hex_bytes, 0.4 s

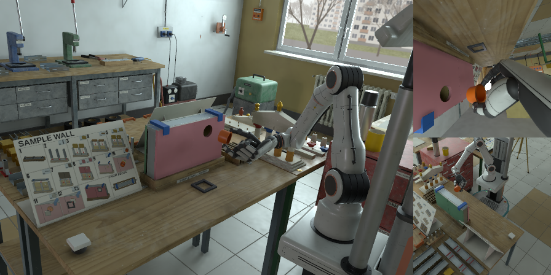R 151 551 1408, -93 -35 12, -34 69 -63, 36, tips 21 28 176, 22 106 178, 9 63 91, -15 59 81, -31 59 74. Base. Camera 759, 3 36 93, 100 -9 0

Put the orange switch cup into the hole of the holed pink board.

85579C89FA3D937A98D88800800800800800800800800800800800800800800800800800800
